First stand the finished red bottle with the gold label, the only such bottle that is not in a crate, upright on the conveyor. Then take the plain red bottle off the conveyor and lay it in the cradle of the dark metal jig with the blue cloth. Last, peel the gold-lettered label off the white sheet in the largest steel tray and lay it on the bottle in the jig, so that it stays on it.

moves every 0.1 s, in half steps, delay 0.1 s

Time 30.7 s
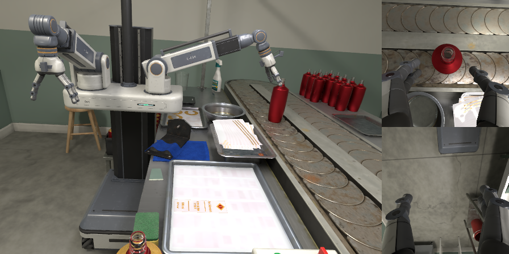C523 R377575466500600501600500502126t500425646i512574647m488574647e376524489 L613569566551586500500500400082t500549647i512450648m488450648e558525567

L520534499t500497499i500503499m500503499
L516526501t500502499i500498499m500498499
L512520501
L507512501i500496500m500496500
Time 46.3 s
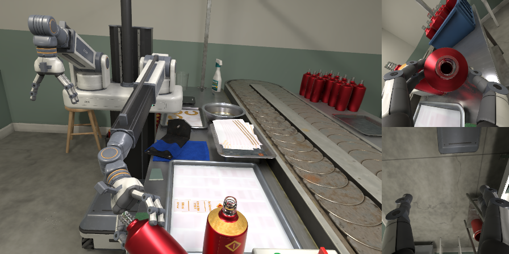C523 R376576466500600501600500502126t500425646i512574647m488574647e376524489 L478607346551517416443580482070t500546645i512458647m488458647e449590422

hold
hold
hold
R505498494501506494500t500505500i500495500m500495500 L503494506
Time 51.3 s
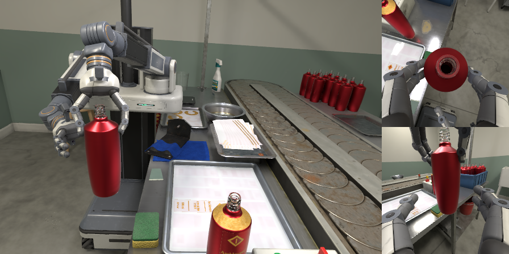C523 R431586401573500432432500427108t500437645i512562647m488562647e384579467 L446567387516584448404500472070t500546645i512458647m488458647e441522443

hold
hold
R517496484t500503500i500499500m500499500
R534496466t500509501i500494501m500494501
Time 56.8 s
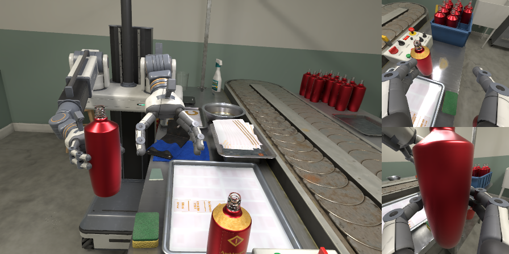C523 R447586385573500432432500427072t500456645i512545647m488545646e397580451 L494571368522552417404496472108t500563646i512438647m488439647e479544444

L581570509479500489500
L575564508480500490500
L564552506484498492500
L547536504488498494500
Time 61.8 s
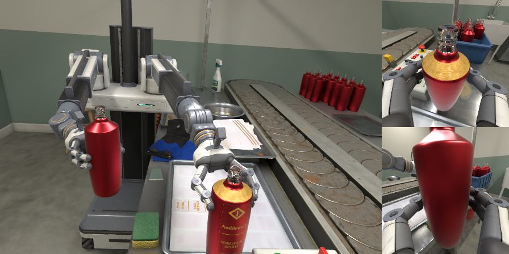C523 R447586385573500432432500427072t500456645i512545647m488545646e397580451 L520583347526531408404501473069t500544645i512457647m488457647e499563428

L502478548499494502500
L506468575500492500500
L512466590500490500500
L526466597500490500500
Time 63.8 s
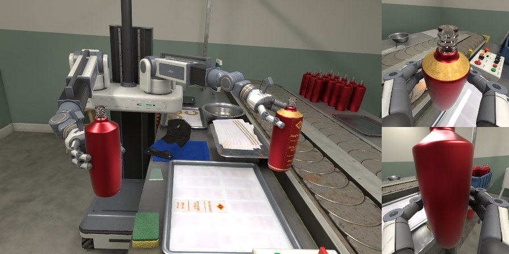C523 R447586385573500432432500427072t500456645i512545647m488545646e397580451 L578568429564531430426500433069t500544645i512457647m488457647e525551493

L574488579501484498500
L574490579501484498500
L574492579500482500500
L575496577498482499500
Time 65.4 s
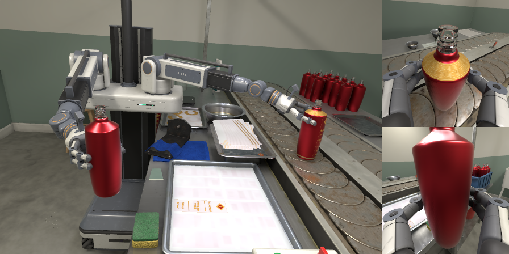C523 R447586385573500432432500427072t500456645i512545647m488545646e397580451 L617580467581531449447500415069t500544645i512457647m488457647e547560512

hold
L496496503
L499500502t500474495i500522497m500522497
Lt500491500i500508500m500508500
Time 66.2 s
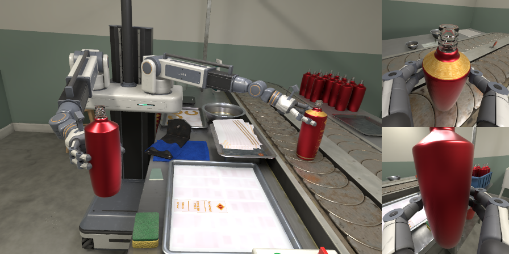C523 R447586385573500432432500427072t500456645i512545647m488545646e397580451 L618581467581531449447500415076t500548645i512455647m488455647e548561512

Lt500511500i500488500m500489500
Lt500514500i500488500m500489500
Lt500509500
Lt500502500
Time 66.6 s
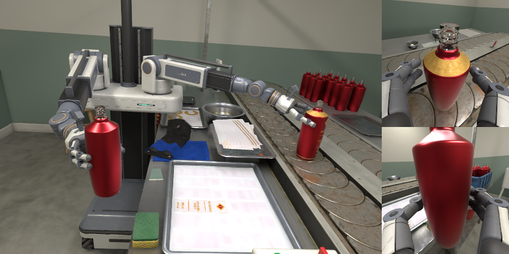C523 R447586385573500432432500427072t500456645i512545647m488545646e397580451 L617581467581531449447500415099t500560646i512443647m488444647e547561512

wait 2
R498496504 L495494504t500502500i500498500m500497500
R502498514499494506500 L482490513
R504500527496490512500 L465484524
R507502542494484520500 L448474534503500504500
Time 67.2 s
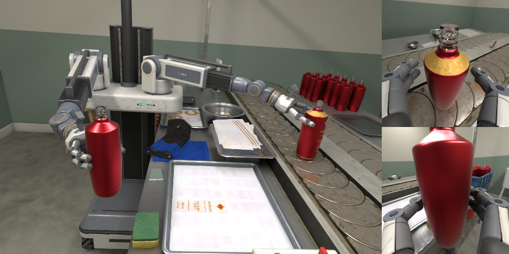C523 R447586387575502434434497425072t500456645i512545647m488545646e397579452 L615580469580531449447500415103t500561646i512441647m488441647e544560514

R509506552494480524500 L438466540505500507500
R511508557493478526500 L437458539509500514500
R512508558492476528500 L442458537511500517500
R514508559492474528500 L456464529510500516500
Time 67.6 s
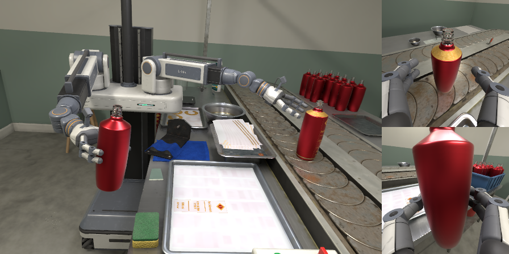C523 R450589398583513445447483417072t500456645i512545647m488545646e395575457 L603574476578539451447500415103t500561646i512441647m488440647e533550521

R514508559494476529500 L469474520507500513500
R513508561494476529500 L484484510
R513506561491476529500
R514506559491476529500
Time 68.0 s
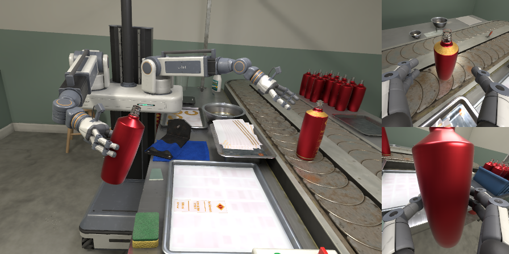C523 R453592411587528460468470410072t500456645i512545647m488545646e396569461 L597570480575547453447500415103t500561646i512441647m488440647e531545522

R514508559494476529500
R514508559494474529500
R514508559492474528500
R514506559492476528500
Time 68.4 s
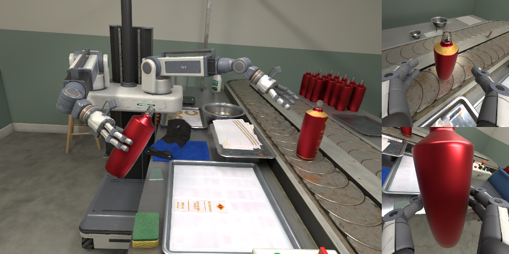C523 R457595424585545474492461408072t500456645i512544647m488544647e399564465 L597570480575547453447500415103t500561646i512441647m488440647e531545522

R516506560494476529500
R516508560494476529500
R516508560492476528500
R514508559492476528500
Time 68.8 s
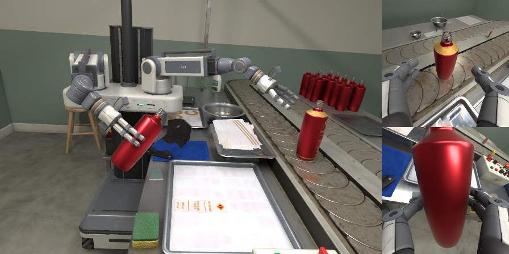C523 R460598436578561485517457411072t500455645i512544647m488544647e406558471 L597570480575547453447500415103t500561646i512441647m488440647e531545522

R514506559494476529500
R516506560493476530500
R518508561491476529500
R516508560492476528500
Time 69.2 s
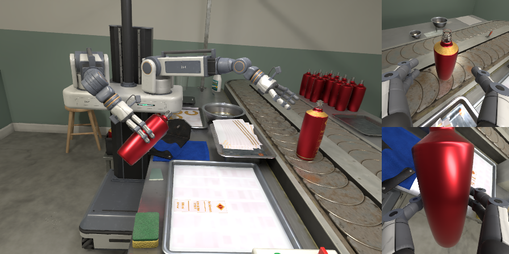C523 R463601449564576494541459418072t500455645i512544647m488544647e415554477 L597570480575547453447500415103t500561646i512441647m488440647e531545522

R515508562494476529500
R516508560494476529500
R516508560494476529500
R516508560494476529500
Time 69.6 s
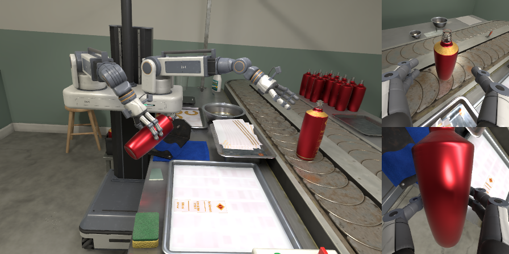C523 R467604462548588500563466430072t500455645i512544647m488544647e426551485 L597570480575547453447500415103t500561646i512441647m488440647e531545522

R517508563492476528500
R517508563492476528500
R516508560494476529500
R517508558494476529500
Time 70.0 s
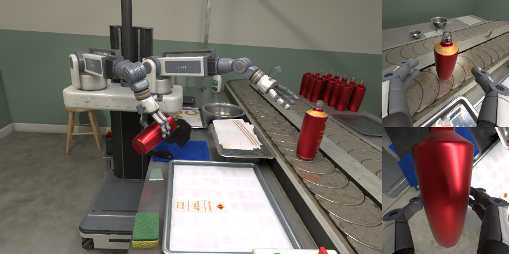C523 R470607475528596502580478444072t500455645i512544647m488544647e438549494 L597570480575547453447500415103t500561646i512441647m488440647e531545522

R516508560492476528500
R515506558493478526500
R514504550494480524500
R509504539497486519500
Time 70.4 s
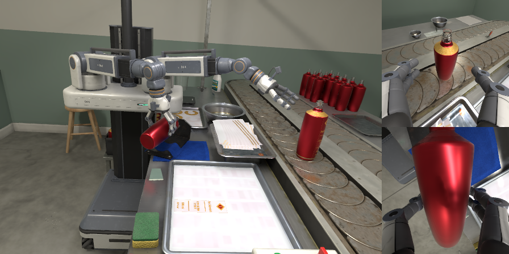C523 R473610487508600501591493459072t500455645i512544647m488544647e451550504 L597570480575547453447500415103t500561646i512441647m488440647e531545522

R504502527498490512500
R501498512
R500496504
hold
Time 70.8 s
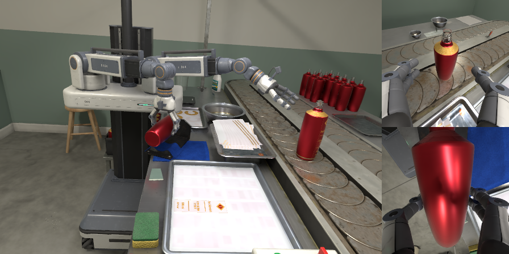C523 R475611492500600499594500465072t500456645i512544647m488544647e454551507 L597570480575547453447500415103t500561646i512441647m488440647e531545522

hold
hold
hold
R497494501
R496492500
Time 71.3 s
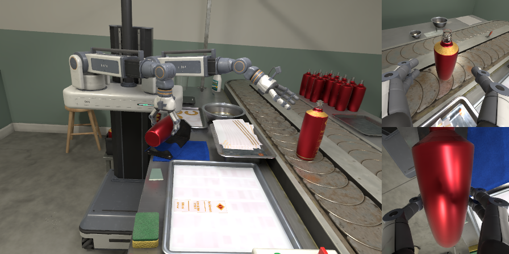C523 R475611492500600500594500465072t500456645i512544647m488544647e454551507 L597570480575547453447500415103t500561646i512441647m488440647e531545522

hold
hold
hold
R503512506
R506528510497500501500
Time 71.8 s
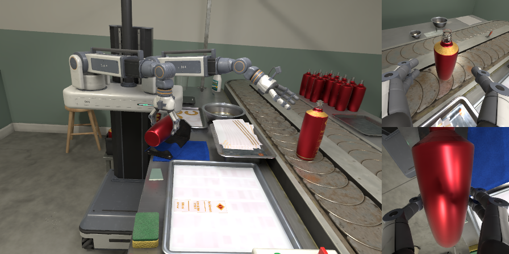C523 R474611491500600500594500465072t500456645i512544647m488544647e454551507 L597570480575547453447500415103t500561646i512441647m488440647e531545522

R506532510
R504526509
R502520505
R501514503
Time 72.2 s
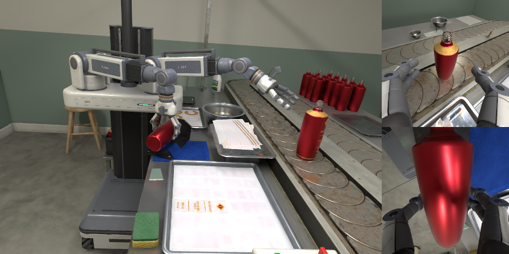C523 R476619493500600499594500465072t500456645i512544647m488544647e455557509 L597570480575547453447500415103t500561646i512441647m488440647e531545522

R499512502
R499510502
hold
hold
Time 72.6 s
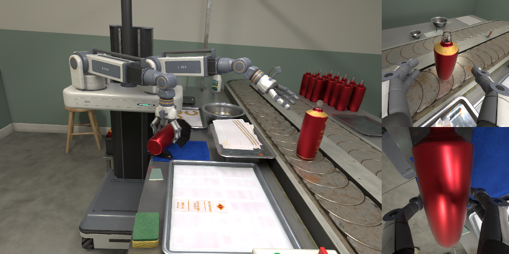C523 R476622494500600499594500465072t500456645i512544647m488544647e455559509 L597570480575547453447500415103t500561646i512441647m488440647e531545522

hold
R497498501
R497500501t500526496i500478497m500478497
Rt500509500i500492500m500492500
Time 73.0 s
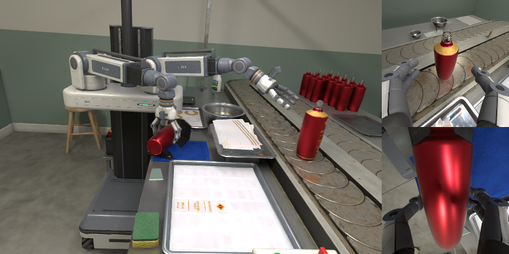C523 R476622494500600499594500465072t500455645i512545647m488545646e455560509 L597570480575547453447500415103t500561646i512441647m488440647e531545522

Rt500499500i500501500m500501500
Rt500498500i500502500m500502500
Rt500497500i500503500m500503500
Rt500497500i500504500m500504500
Rt500489500i500511500m500511500
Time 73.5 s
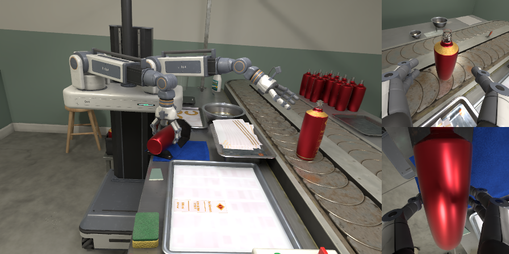C523 R476622494500600499594500465080t500451645i512548647m488548647e455560509 L597570480575547453447500415103t500561646i512441647m488440647e531545522

Ri500509500m500509500
Rt500493500
Rt500498500
hold
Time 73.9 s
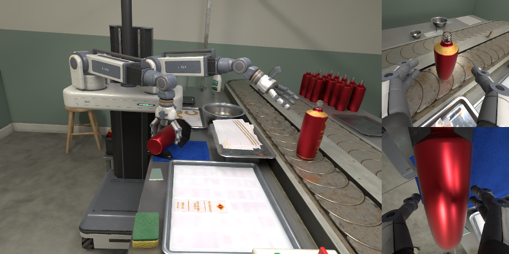C523 R476622494500600499594500465098t500442646i512557647m488557647e455560509 L597570480575547453447500415103t500561646i512441647m488440647e531545522

hold
R498494499 L496498498502500501500t500494500i500503500m500503500
R498474499 L485506485505504503500t500487500i500511500m500511500
R498450499 L469516468511510506500m500511500
R501424494500502500500 L453528451518518509500i500511500m500511500
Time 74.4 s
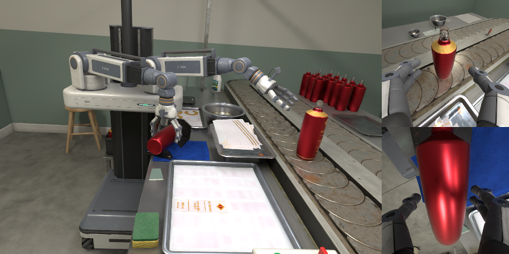C523 R476617493500600499594500465098t500442646i512557647m488557647e455556509 L594572477572550452444502417084t500550646i512449647m488449647e530545520

R505410482503506499500t500505500i500497500m500496500 L442536438523522512500t500496500i500511500m500511500
R517420450507516495500t500513500i500489500m500488500 L438542429525524513500t500497500i500511500m500511500
R530442421513526493500i500489500m500488500 L435544426525524513500t500495500i500504500m500505500
R536464404514532491500i500489500m500488500 L433544425526524516500t500493500i500504500m500504500
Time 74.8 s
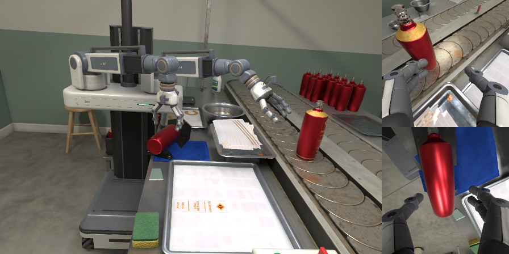C523 R480602484503600503589499455079t500452646i512549647m488548647e459543498 L581581462559564452431510429069t500546646i512460647m488460647e527545508

R536482404513534489500t500503500i500489500m500488500 L432544426526526516500t500500499i500503500m500503500
R536502410512534486500t500503500i500488500m500488500 L434544427526526516500t500489498i500513498m500513498
R534518418511534483500t500505500i500488500m500488500 L435544426527526514500t500498500i500502500m500502500
R532528426510532480500t500507500i500488500m500488500 L433542425525524513500t500486499i500507499m500507499
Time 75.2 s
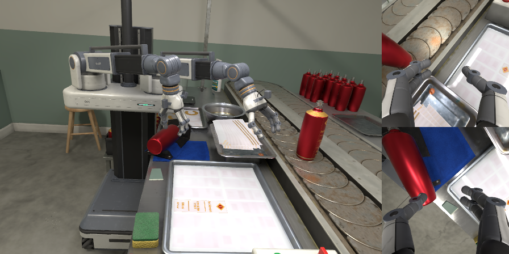C523 R488602464514598511575497434061t500457646i512535647m488534647e462543476 L567592447543579456418515445053t500538645i512467646m488468646e525546492

R527532435508532480500t500511500i500488500m500488500 L433542425524524515500t500501501i500494501m500494501
R524534445507532479500t500512500i500487500m500488500 L434544427526524516500i500495500m500495500
R522532453507532479500t500512500i500487500m500488500 L435544426526526516500
R519530458506532476500t500513500i500489500m500493500 L433544425525526513500
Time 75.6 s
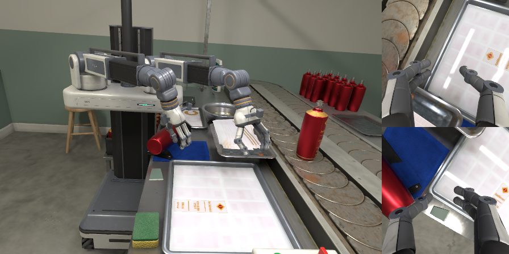C523 R494609452531594512556492418033t500470646i512521647m488520647e459551464 L553602431527590466408514464058t500538646i512463647m488463647e523549472

R518526465506530476500t500513500i500494500m500494500 L433544425525526513500
R516522470506530476500i500498500m500499500 L432544426526524516500
R517516473506530476500t500507497i500492497m500491497 L435542426526524516500
R516514474506532476500t500504500i500498500m500498500 L439540432522522514500
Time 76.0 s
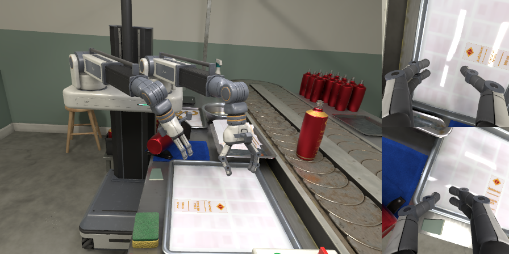C523 R499614444549587507535488407014t500483645i512513647m488514646e454560461 L539612415513597480402509483059t500539646i512462647m488462646e520553449

R516510477505532478500t500507498i500494498m500495498 L445536437521520511500
R516508479505530478500t500514494i500490496m500491496 L457526453516516508500
R516506477506530476500t500500501i500502501m500502501 L471518469511512506500
R517508475506532476500 L486508488
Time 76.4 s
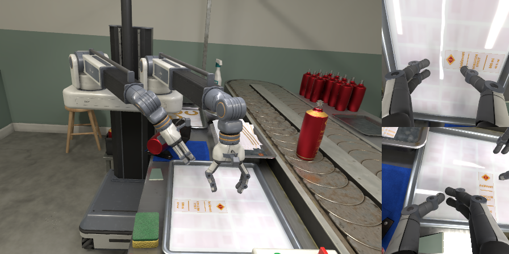C523 R503617439563578498510489401000t500493642i512506644m488507644e450566461 L529619405505600492400504496059t500539646i512462647m488462646e517558433

R519508476507532479500 L495500497
R521506477507530479500
R521508477505530478500i500501500
R519506476505530478500
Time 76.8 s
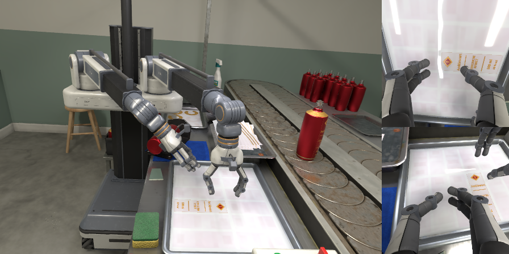C523 R508619433573567486486494401009t500486646i512513647m488513647e449573462 L529619404504600492400504497059t500539646i512462647m488462646e517558432

R517506480506526480500
R512504486504520484500
R508502493501514489500
R504498497 L497496501
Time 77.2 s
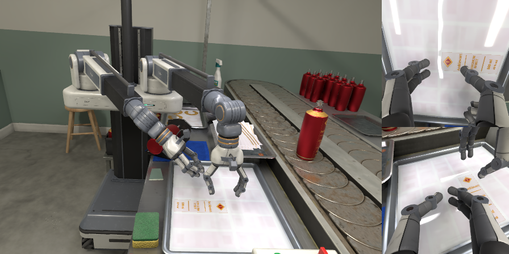C523 R511620429577559476471500404010t500486646i512513647m488513647e449579464 L529619404504600492400504497059t500539646i512462647m488462646e517558432

hold
R499496502500500500500
L499496502
hold
hold
hold
R499498502
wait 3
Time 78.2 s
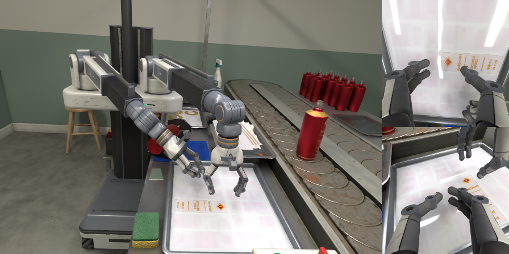C523 R511620429577559476470500405010t500486646i512513647m488513647e450579464 L529619404504600492400504497059t500539646i512462647m488462646e517558432

L500514504502500501500
L502532505
L502542505
L500540504
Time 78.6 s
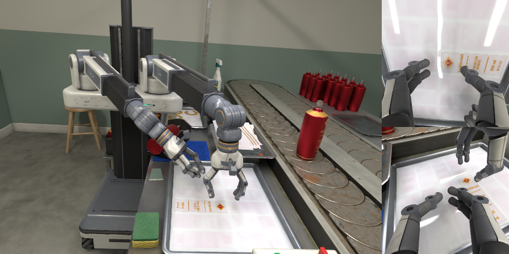C523 R511621429577559476470500405010t500486646i512513647m488513647e450579464 L529625405504600493400504497059t500539646i512462647m488462646e518563432

L500528504
L500518504
L499512502
L499512502
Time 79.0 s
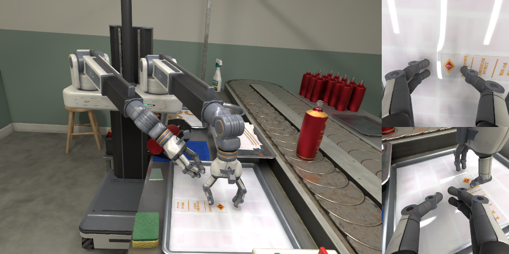C523 R511620429577559476470500405010t500486646i512513647m488513647e450579464 L529631405504600493400504497059t500539646i512462647m488462646e518568432

L499510502
L499508502
R499498502 L499508502t500501500
L499508502
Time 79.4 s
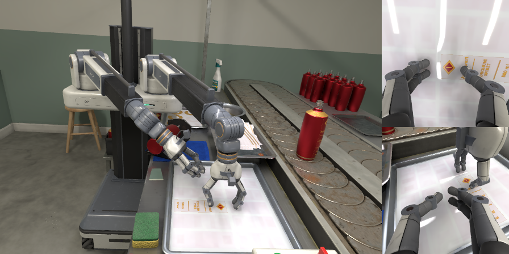C523 R511620429577559476470500405010t500486646i512513647m488513647e450579464 L529632405503600493400503497059t500538645i512462647m488462646e518569432

hold
hold
L499506502501500498500
L499504502t500496500i500504500m500504500
Li500505500m500505500
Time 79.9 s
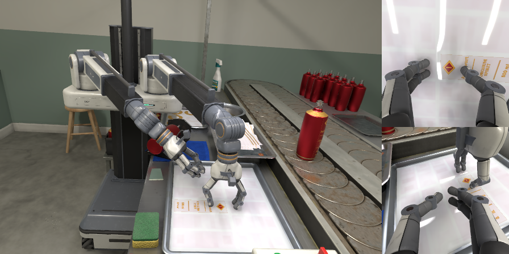C523 R511620429577559476470500405010t500486646i512513647m488513647e450579464 L529632405502600493400502497059t500539645i512462647m488462646e519569432

Lt500495500i500505500
L499504502i500505500m500505500
Lt500495500i500505500m500505500
Li500505500m500505500
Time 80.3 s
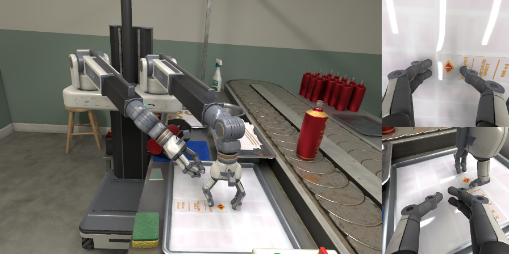C523 R511620429577559476470500405010t500486646i512513647m488513647e450579464 L529632405503600493400502497052t500536645i512468647m488467647e518569432

Li500505500m500505500
Lt500495500i500505500m500505500
Li500505500m500505500
Lt500500501i500505500m500505500
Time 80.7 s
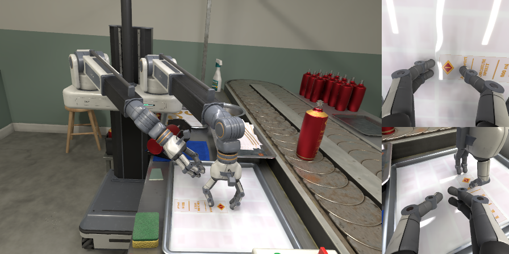C523 R511620429577559476470500405010t500486646i512513647m488513647e450579464 L529632405503600493400503497047t500536645i512474647m488469647e518569432

Li500505500m500506500
Li500505500
Lt500499500i500505500m500506499
Lt500499500i500505500m500507499
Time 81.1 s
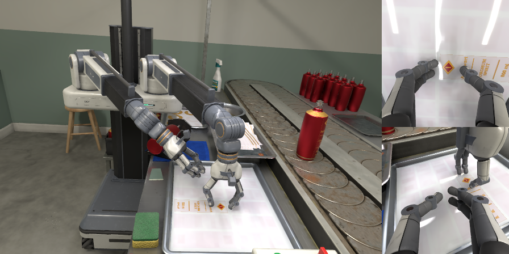C523 R511620429577559476470500405010t500486646i512513647m488513647e450579464 L529632405503600493400503497044t500537646i512480647m488472647e518569432

Li500505500
Lt500499500i500505500
Li500505500
Li500505500m500506499
